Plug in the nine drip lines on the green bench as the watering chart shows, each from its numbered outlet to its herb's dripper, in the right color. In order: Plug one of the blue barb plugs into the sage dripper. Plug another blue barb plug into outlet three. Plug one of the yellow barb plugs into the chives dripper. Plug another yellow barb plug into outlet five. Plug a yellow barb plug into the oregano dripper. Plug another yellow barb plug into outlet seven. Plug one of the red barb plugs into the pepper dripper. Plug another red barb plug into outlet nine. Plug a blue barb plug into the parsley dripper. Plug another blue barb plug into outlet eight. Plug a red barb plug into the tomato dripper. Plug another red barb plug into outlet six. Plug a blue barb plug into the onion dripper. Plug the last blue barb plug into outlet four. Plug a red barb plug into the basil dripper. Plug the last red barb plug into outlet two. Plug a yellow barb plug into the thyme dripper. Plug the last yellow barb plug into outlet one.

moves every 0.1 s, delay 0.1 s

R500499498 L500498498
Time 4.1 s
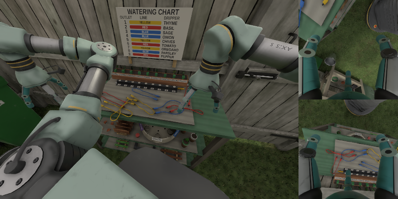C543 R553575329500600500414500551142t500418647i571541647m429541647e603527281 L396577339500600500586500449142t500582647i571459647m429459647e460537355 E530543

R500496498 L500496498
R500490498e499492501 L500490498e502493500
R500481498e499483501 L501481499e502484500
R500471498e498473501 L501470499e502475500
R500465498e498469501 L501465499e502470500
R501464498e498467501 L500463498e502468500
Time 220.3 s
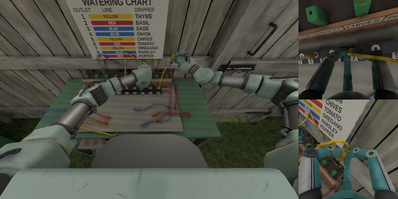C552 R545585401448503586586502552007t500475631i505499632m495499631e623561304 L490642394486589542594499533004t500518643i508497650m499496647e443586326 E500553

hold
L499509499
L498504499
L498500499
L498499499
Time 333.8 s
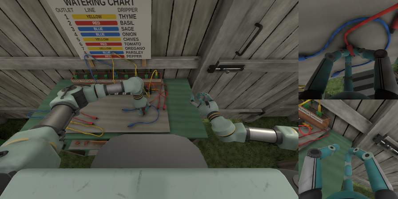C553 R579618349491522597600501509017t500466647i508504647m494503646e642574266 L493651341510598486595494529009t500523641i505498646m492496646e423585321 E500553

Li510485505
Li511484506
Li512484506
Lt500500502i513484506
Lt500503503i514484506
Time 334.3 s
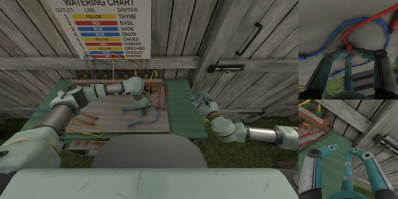C553 R579618349491522597600501509017t500466647i508504647m494503646e642574266 L493651341511598486595494529010t500522641i506496646m492496646e422585321 E500553

Lt500505502
Li513487506m502501499
Lt500501499i511489506
Lt500498498i509491505
Li507493505
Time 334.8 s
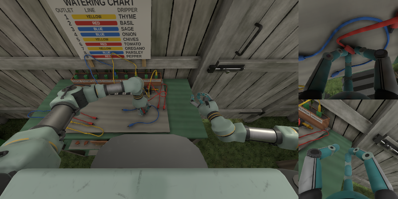C553 R579618349491522597600501509017t500466647i508504647m494503646e642574266 L493651341511598486595494529013t500526643i507495646m493496646e422585321 E500553

Li506494505
Li505496504
Li505496505
hold
Lt500499499i506495505
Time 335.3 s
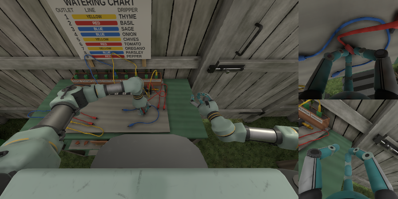C553 R579618349491522597600501509017t500466647i508504647m494503646e642574266 L493651341510598486595494529010t500524642i506497646m493497646e423585321 E500553

Lt500498499i508493505
Li510492505
Li511491504
Li513490504
Li513490504
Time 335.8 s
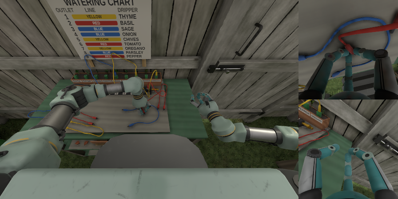C553 R579618349491522597600501509017t500466647i508504647m494503646e642574266 L493651341510598486595494529009t500523641i506497646m492497646e423585321 E500553

Lt500501500i513490505
Lt500502501i512490506
Lt500518508i508493506
Lt500516508i505495505
Lt500509505i502497504
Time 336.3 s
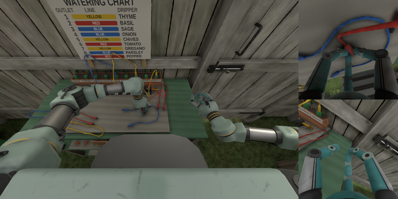C553 R579618349491522597600501509017t500466647i508504647m494503646e642574266 L493651341511598486595494529013t500527643i508496645m493497646e423585321 E500553

Lt500499500i501497504
Lt500495498
Lt500495497i503495504
Lt500498498i506494504
Lt500501500i508492505
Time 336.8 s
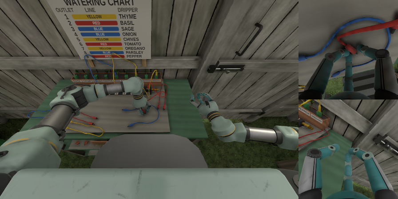C553 R579618349491522597600501509017t500466647i508504647m494503646e642574266 L493651342510598486595494529015t500533646i505497646m492497646e423585321 E500553

Lt500501501i510491505
Lt500501501i512490505
Li513489504
Li513489504
Li513489505
Li513489506
Li508492506
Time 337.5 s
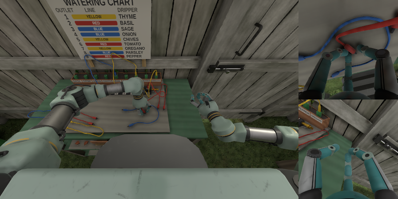C553 R579618349491522597600501509017t500466647i508504647m494503646e642574266 L493651341511598486595494529018t500534647i507496645m493496646e423585321 E500553

L497502499i505494505
L497498499i501496504
L497496499499498501500i500497503
L497495501499492500500i500497503
L496496504500485500500i501497503
L496498506500480500500
L496500507500479500500i501500500
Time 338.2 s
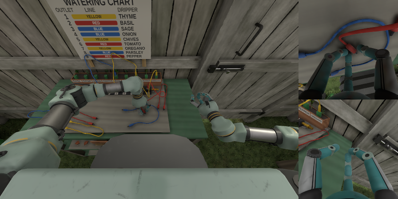C553 R579618349491522597600501509017t500466647i508504647m494503646e642574266 L492650342511598486593495537018t500534647i507494649m493497646e422584321 E500553

L497502505500485500500i501503497
L498504503i505503498
Li505503498
Li502502498
L499501499i501500500
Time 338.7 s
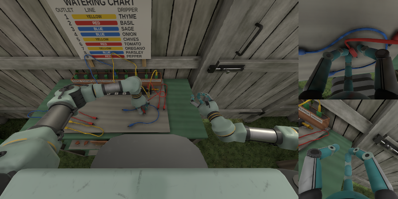C553 R579618349491522597600501509017t500466647i508504647m494503646e642574266 L492651344513598488585495552018t500534647i509497645m494497646e421585320 E500553

Li499498502
Li496497502
Li492497501
L500501498t500505494i495500490m503501487
L500504498i497500487
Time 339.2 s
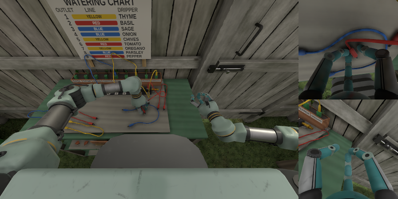C553 R579618349491522597600501509017t500466647i508504647m494503646e642574266 L492651344513598488585495552016t500534647i505498646m492496646e421585320 E500553

L500506498
L499507499t500498495
L499507499t500496495i498500497
L499505499
Lt500497496
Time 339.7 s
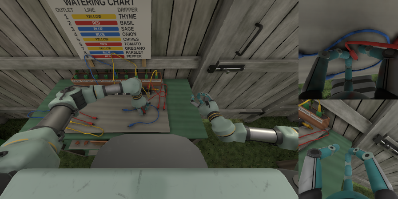C553 R579618349491522597600501509017t500466647i508504647m494503646e642574266 L492654344514598488585495552017t500535638i506498634m493497635e421586320 E500553

L499503498t500495496
Lt500494497
hold
hold
L499500499
hold
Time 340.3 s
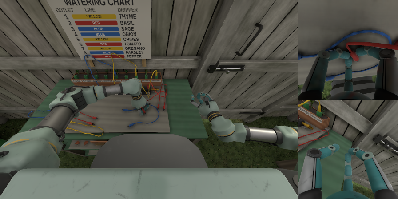C553 R579618349491522597600501509017t500466647i508504647m494503646e642574266 L492655344513598488585495552012t500529633i506499633m494498634e421587320 E500553

hold
Li492502495m509504494
Lt500505501i498499499m503500498
Lt500500499m503500499
Lt500499500i499499500m502499499
hold
Lt500499500m502500499
Lm502500499
Lt500502501i499499499m502500498
Lt500495498i489505490m512506489
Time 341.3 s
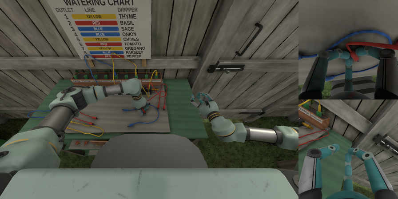C553 R579618349491522597600501509017t500466647i508504647m494503646e642574266 L492655344513598488585495552012t500529633i506499633m493498634e421587320 E500553

Lt500487493i481510480m520511479
Lt500482490i477512474m524513473
Li477510476m523510476
Lt500486493
Lm523510476
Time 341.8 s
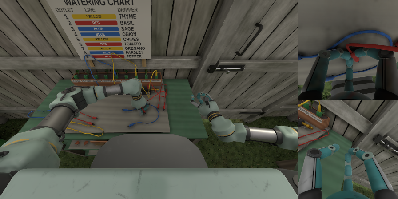C553 R579618349491522597600501509017t500466647i508504647m494503646e642574266 L492655344513598488585495552008t500525631i505501631m495501631e421587319 E500553

hold
hold
Li476509476m524510476
hold
hold
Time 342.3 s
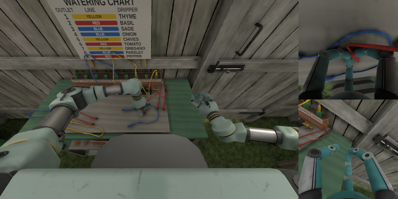C553 R579618349491522597600501509017t500466647i508504647m494503646e642574266 L492655344513598488585495552008t500525631i505501631m495501631e421587319 E500553

L499498498m524510475
hold
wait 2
L499485501502500500500
L500470503506501501500
L500451511514504503500
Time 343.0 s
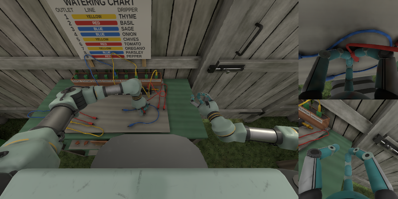C553 R579618349491522597600501509017t500466647i508504647m494503646e642574266 L492654344513598488585495552008t500525631i505501631m495501631e421587320 E500553

L501440519522507504500e496466511
L501436529529510506500
L502437538534512507500
L502443546538513508500
L503448552541514508500t500486492
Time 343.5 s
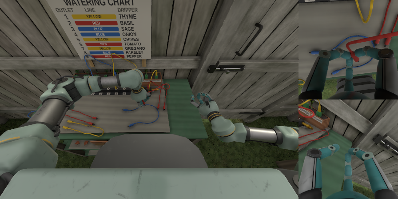C553 R579618349491522597600501509017t500466647i508504647m494503646e642574266 L492634352508599515590486541008t500525631i505501631m495501631e420574324 E500553

L504455557543515509500
L504461560544515509500
L504467561544515509500
L503473562544515508500
L503480562543514508500
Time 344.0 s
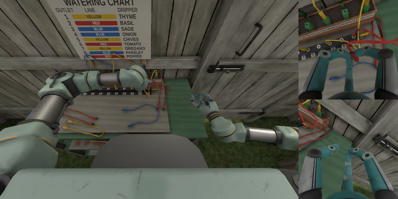C553 R579618349491522597600501509017t500466647i508504647m494503646e642574266 L494617376506578563597481514008t500525631i505501631m495501631e421571325 E500553

L503486562541514508500
L503493561539513508500
L503500559536513507500
L503509552530511506500
L503518544522509505500
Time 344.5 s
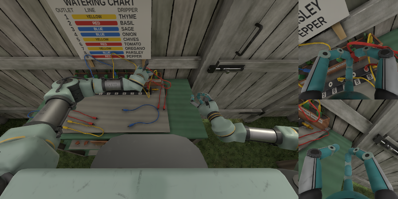C553 R579618349491522597600501509017t500466647i508504647m494503646e642574266 L496611401514536592599490489008t500525631i505501631m495501631e422577323 E500553

L502522533
L500522524
L499517515
L498512508501500500500
hold
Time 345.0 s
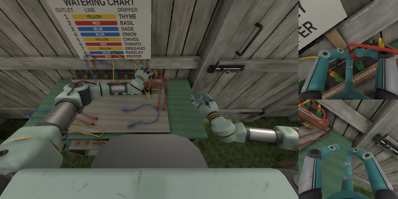C553 R579618349491522597600501509017t500466647i508504647m494503646e642574266 L497617414520519596598497480008t500525631i505501631m495501631e428583323 E500553

L499503501
hold
hold
hold
hold
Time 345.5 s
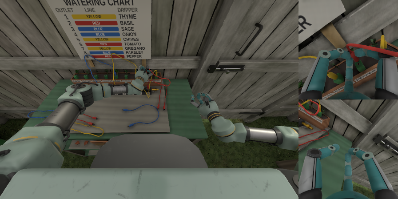C553 R579618349491522597600501509017t500466647i508504647m494503646e642574266 L497619416520519596598497481008t500525631i505501631m495501631e430584323 E500553

hold
hold
hold
hold
L498499499
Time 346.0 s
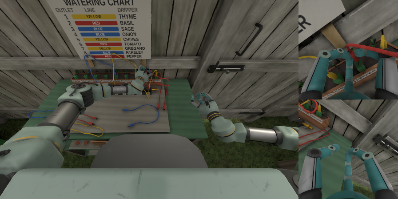C553 R579618349491522597600501509017t500466647i508504647m494503646e642574266 L497619416520519596598497481008t500525631i505501631m495501631e430584323 E500553

L497502498501501500500
L495505497502501499500
L496507498
L497507500
L498506501
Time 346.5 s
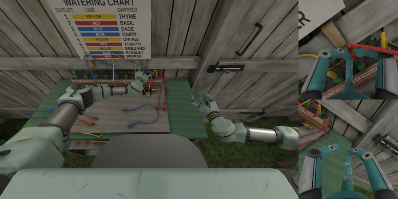C553 R579618349491522597600501509017t500466647i508504647m494503646e642574266 L496621415520518596598497480008t500525631i505501631m495501631e429585322 E500553

L499506500501500500500
L499504499
hold
hold
hold
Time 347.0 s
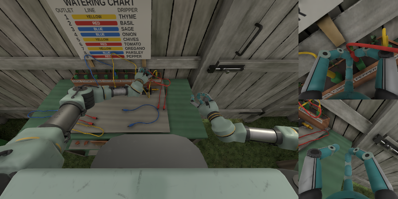C553 R579618349491522597600501509017t500466647i508504647m494503646e642574266 L496623416520516597598497480008t500525631i505501631m495501631e430587322 E500553

hold
hold
hold
hold
L498503499
L498504499
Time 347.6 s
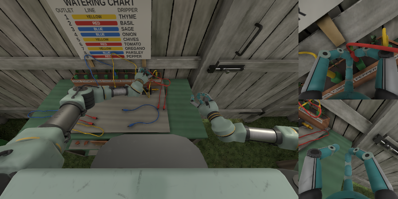C553 R579618349491522597600501509017t500466647i508504647m494503646e642574266 L496623416520516597598497480008t500525631i505501631m495501631e430587322 E500553

hold
L499504498
hold
hold
hold
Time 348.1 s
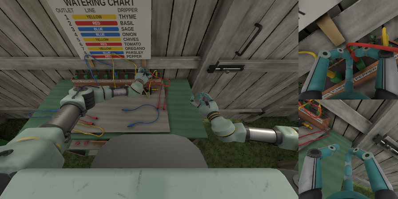C553 R579618349491522597600501509017t500466647i508504647m494503646e642574266 L496623416520516597598497480008t500525631i505501631m495501631e430587322 E500553

hold
hold
hold
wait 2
L498504499
L498507498
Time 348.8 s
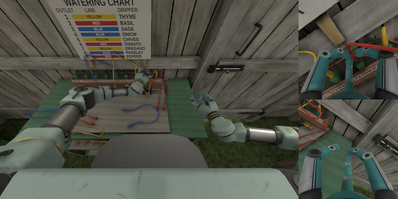C553 R579618349491522597600501509017t500466647i508504647m494503646e642574266 L496623416520516597598497480008t500525631i505501631m495501631e430587322 E500553

L497509498500500500500
L497511498
L497512498500500500500
L498512498
L497512499
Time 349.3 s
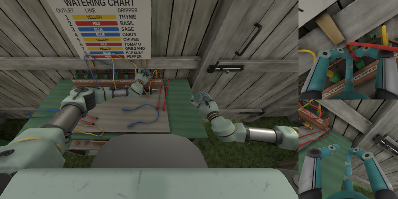C553 R579618349491522597600501509017t500466647i508504647m494503646e642574267 L496624417521515597598497480008t500525631i506502631m496501631e431588322 E500553

hold
hold
L498507500
L498507499
L498507498
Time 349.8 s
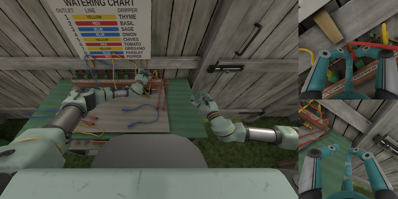C553 R579618349491522597600501509017t500466647i508504647m494503646e642574267 L496625417521515597598496480008t500525631i506502631m496501631e431589322 E500553

L498506498
L497505498
L497503498
L497501498
L497500498
hold
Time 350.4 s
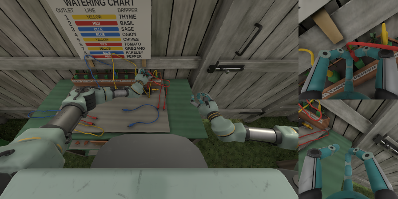C553 R579618349491522597600501509017t500466647i508504647m494503646e642574266 L496625416521515597598497480008t500525631i506502631m496501631e431589322 E500553

hold
hold
L497498498
L497496498
Li475510475
L497496499
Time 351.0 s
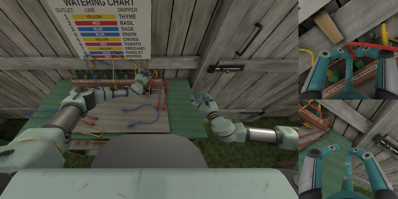C553 R579618349491522597600501509017t500466647i508504647m494503646e642574266 L496625416521516597598497480008t500525631i506502631m496501632e430588321 E500553

hold
hold
L498496499m524510474
Lt500497508i491500501m508501501
hold
Li492500502m508501502
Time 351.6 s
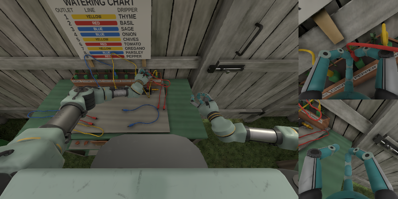C553 R579618349491522597600501509017t500466647i508504647m494503646e642574266 L496625416521516597598497480008t500525633i505501632m495501633e430588321 E500553

Lt500496503i495500502m506500502
Lt500496502i496499503m505500502
L498499501i497499503m503499503
Li498498503m502499503
Li500497504m501499503
